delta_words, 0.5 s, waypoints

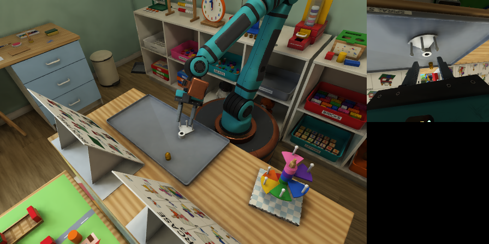R -32 617 647, -26 78 -58, 92 0 -40, 46. Camera 688, -4 69 72, 100 6 0

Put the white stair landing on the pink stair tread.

R left 16 down 44 near 31 tipaway 0
